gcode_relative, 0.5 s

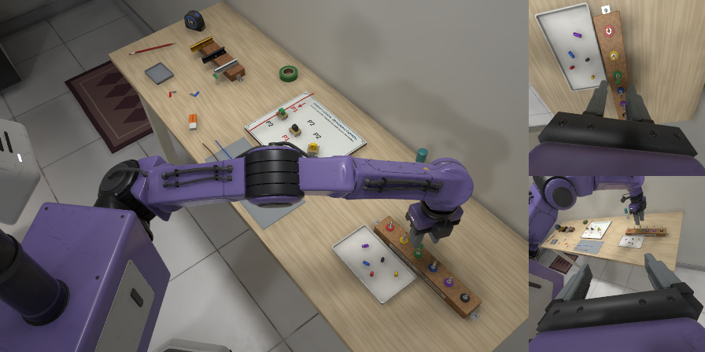R 401 -70 354, 18 88 -45, 95 -27 -17, 94. L 641 346 111, 0 0 -100, 92 40 0, 34. Camera 448 -180 1014, -16 58 -80, 98 16 -8

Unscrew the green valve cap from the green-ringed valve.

T2 G91 G1 X0.2 Y1.4 Z-7.1 A0.0 B0.0 C-6.1 S22.4
